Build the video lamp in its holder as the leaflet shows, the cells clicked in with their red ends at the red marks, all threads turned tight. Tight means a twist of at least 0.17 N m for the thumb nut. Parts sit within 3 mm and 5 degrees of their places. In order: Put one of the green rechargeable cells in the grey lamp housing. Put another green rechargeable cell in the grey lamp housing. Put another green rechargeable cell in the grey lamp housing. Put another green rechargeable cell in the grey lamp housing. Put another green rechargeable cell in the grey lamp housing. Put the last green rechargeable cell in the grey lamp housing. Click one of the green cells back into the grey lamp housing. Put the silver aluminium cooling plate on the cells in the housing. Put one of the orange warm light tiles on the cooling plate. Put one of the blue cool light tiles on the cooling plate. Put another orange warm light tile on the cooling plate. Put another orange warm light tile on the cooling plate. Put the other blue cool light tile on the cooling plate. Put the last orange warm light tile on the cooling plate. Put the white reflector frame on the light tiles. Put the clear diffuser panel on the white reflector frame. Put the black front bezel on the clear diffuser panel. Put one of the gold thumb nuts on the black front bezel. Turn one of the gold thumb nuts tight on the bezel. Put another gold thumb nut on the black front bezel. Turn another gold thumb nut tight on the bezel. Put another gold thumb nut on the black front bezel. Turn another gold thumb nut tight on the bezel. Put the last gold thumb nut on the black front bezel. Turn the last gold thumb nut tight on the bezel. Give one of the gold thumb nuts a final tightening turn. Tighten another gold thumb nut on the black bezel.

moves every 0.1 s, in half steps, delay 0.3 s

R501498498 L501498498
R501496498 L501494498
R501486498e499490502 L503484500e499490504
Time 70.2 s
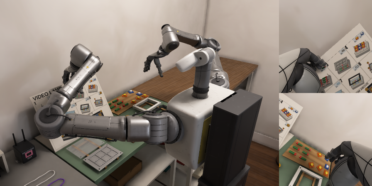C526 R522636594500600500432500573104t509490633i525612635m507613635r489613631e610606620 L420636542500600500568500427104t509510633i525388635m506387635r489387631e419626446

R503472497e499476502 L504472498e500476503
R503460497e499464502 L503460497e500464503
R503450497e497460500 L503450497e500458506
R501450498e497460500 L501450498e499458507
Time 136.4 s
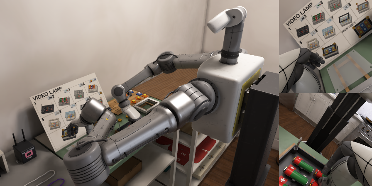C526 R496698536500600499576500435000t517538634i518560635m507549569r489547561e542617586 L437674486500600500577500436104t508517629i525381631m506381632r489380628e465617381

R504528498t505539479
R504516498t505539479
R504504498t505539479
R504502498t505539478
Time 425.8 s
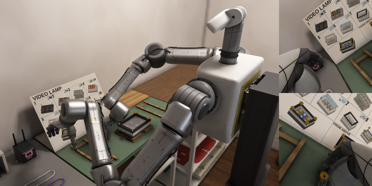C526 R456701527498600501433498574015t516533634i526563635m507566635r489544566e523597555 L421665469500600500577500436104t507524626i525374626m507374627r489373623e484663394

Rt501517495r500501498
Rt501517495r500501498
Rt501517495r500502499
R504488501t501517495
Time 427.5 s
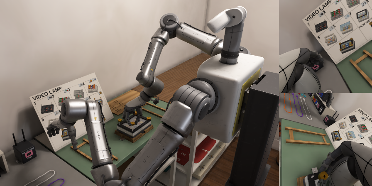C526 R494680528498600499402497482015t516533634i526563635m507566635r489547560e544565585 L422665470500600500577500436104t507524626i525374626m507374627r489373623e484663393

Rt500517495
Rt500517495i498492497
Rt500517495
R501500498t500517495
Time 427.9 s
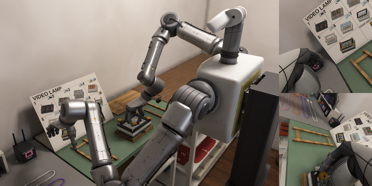C526 R495680528498600500402498479015t516533634i526563636m507566635r489547560e544564585 L421665469500600501577500436104t507524626i525374626m507374627r489373623e484663393

Rt500517494
R503500500t500517494
Rt500517494
Rt500517495
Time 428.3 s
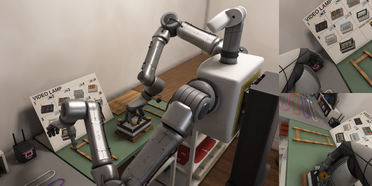C526 R495680527498600499402498479015t516533634i526563636m507566635r489547560e544564585 L421665469500600500577500436104t507524626i525374626m507374627r489373623e484663393

Rt500517495
R501498498t500517495
R500500494t500517495
R496502489t500517495
R493504481t500517495
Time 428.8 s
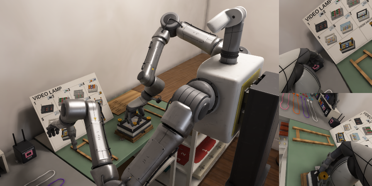C526 R495681528498600499402498479015t516533634i526563636m507566635r489547560e543564585 L421665469500600500577500436104t507524626i525374626m507374627r489373623e484663393

R491508477t500517495
R493508484t500517495
R498508493t500517495
R503506500t500517495
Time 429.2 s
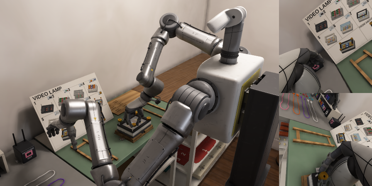C526 R493681524499600499402499479015t516533634i526563635m507566635r489547560e541566582 L421665469500600500577500436104t507524626i525374626m507374627r489373623e484663393

R504506501t500517495
R504506501t500517495
R503506500t500517495
R503504500t500517495
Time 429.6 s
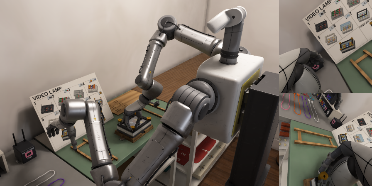C526 R492683523499600499402498479015t516533634i526563635m507566635r489547560e540568582 L421665469500600500577500436104t507524626i525374626m507374627r489373623e484663394

Rt499517495
Rt499517495
Rt499517495
Rt499517495
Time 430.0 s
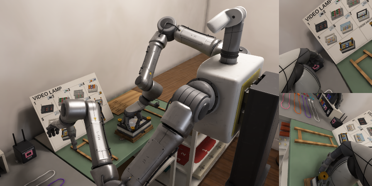C526 R492685523499600499402498479015t516533634i526563635m507566635r489547560e539569582 L421665469500600500577500436104t507524626i525374626m507374627r489373623e484663393

R503502500t499517495
R503506500500504500500t499517495
R503506500500524500500t499517495
R503504500500550500500t499517495e485532490
R501502498500584500500t499517495
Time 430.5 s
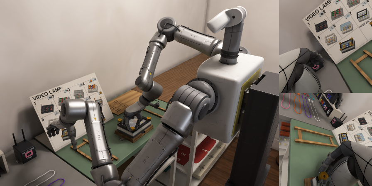C526 R492686523499600499402498480015t516533634i526563635m507566635r489547560e539570582 L421665469500600500577500436104t507524626i525374626m507374627r489373623e484663393

R500502500502608501500t499517495e458558454
R500502500502620501500t499518495
R500502500502622501500t499518495
R502502501500624500500t499518495
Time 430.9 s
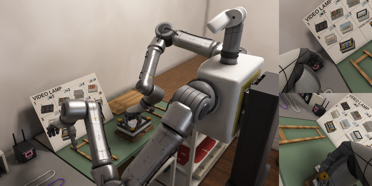C526 R492686523498600500406499535015t516532634i526562635m507566635r489547560e534579578 L422665469500600500577500436104t507524626i525374626m507374627r489373623e483663393

R502502501501624498500t499518495i499494498
R502502501501622498500t499518495
R504502501501622498500t499518495e484546457
R504502501500622500500t499518495m500492497e482520453
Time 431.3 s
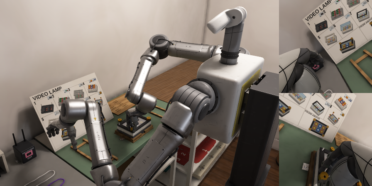C526 R492686524499600501469499595015t516532634i526562635m507566635r489547560e527593567 L421665469500600500577500436104t507524626i525374626m507374627r489373623e483663394

R503502503502622501500t499518495e489510467
R503502503500622500500t499518495e499528492
R503502503500622500500t499517495
R504502501500622500500t499517495
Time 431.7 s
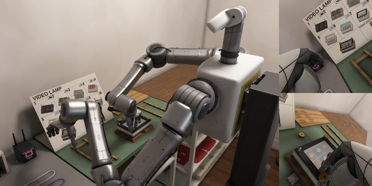C526 R492686524501600502555498584015t516533634i526562635m507566635r489547560e524599559 L421665469500600500577500436104t507524626i525374626m507374627r489373623e484663394

R506502502499624502500t499517495
R506502502499624502500t499517495
R504502501499622502500t499517495
R504502501499622502500t499517495
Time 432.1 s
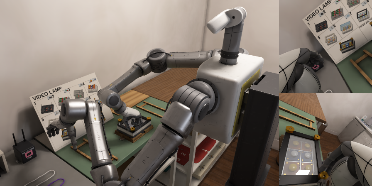C526 R492686524502600501600498510015t516533634i526563635m507566635r489547560e528608566 L421665470500600501577500436104t507524626i525374626m507374627r489373623e483663394

R506502500497624500500t499517495
R506502500497624500500t499517495
R504502501499624502500t499517495e583510591
R503502500499624502500t499517495
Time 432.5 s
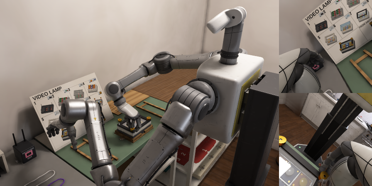C526 R493686524501600500570499428015t516533634i526562635m507566635r489547560e540616584 L421665469500600501577500436104t507524626i525374626m507374627r489373623e484663393

R503502500497620500500t499517495
R503502500496598502500t499517495
R503502500497570503500t499517495
R504500498497540503500t499517495
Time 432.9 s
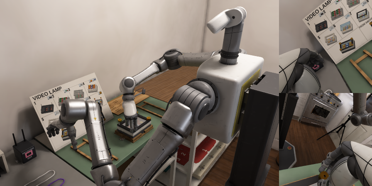C526 R493686523501600500488500401015t516533634i526562635m507566635r489547560e555614601 L422665469500600501577500436104t507524626i525374626m507374627r489373623e484663393

Rt499517495
Rt499517495
R504502501t499517495
R504502501500496500500t499513496i499495498m499493497
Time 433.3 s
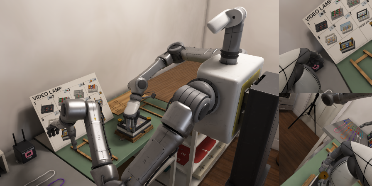C526 R493686523499600498456498410015t516533634i526562635m507566635r489547560e559608604 L421665469500600501577500436104t507524626i525374626m507374627r489373623e483663393

R503498500501476498500t500504499i500498499m500498499
R503494500501448498500t500499500i500501500m501500500
R503488500500416500500m500501500
R500484500500392500500t500499500m500501500
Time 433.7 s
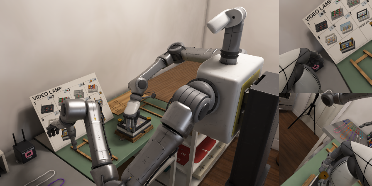C526 R493686523500600499463499407016t516533634i527563635m507567635r489547560e558610604 L421665469500600501577500436104t507524626i525374626m507374627r489373623e483663393

R500486497500380500500i500501500m500501500
R500490494500378500500t500498500i500503500m500503500
R501494496501378498500t499496500i500508500m500505500r500498504
R503496497503378500500i499507500r500497507
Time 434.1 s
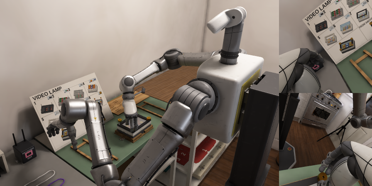C526 R493684523500600498534498406019t515531634i527564635m507568635r489547560e548616593 L421665470500600500577500436104t507524626i525374626m507374627r489373623e483663393

R503496500503378500500t500499500m500502500r500497507
R503498500503378500500t500501500r500499506
R504498498504378501500
R504498498504376501500r500500503
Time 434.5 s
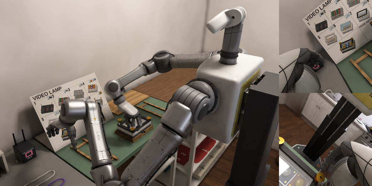C526 R493684523502600498595498468029t515527634i526572635m507573635r489544567e532611574 L421665469500600500577500436104t507524626i525374626m507374627r489373623e483663393

R504496498504376501500
R503496500502378501500
R503498503502378501500
R504498501502378501500
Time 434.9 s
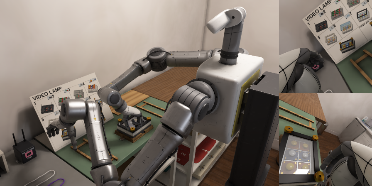C526 R493684522502600500584498554028t515528634i526572635m507573635r489544571e525601561 L421665469500600500577500436104t507524626i525374626m507374627r489373623e483663394

R504496501502378501500
R504496501502378501500
R506496502502380501500
R506498502502380501500
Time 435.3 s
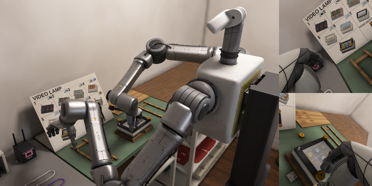C526 R493684522500600501510499599028t515528634i526572635m507573635r489544571e524588558 L421665469500600500577500436104t507524626i525374626m507374627r489373623e483663394

R503498503500380500500
R503498503500380500500
R502502504500380500500e540450558
R500504506499384502500
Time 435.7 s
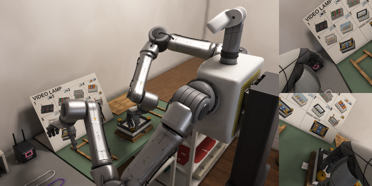C526 R493684523499600502428498570028t515528634i526572635m507573635r489544571e528575565 L421665469500600501577500436104t507524626i525374626m507374627r489373623e483663394

R500506506497404500500
R499504507497430500500
R500502506497464500500
hold
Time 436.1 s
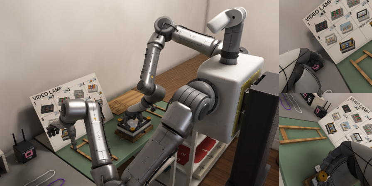C526 R493685523498600500400498495028t515528634i526572635m507573635r489544571e536566575 L421665470500600501577500436104t507524626i525374626m507374627r489373623e483663394

R502500501500500500500
hold
Rt500503500i500498500m500498500
Rt501506500i500495500m500495500
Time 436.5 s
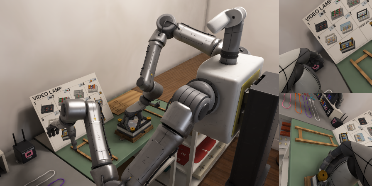C526 R493685524498600500402498478028t515528634i526572635m507573635r489544571e538565577 L421665469500600501577500436104t507524626i525374626m507374627r489373623e483663393

R500500500i500495500
R500502500t500502500i500499500m500498500
R503504500500504500500t500504498i499498499m500500499r500500499
R503502500500526500500t501508497i499497498m500498498r500500497e491512492
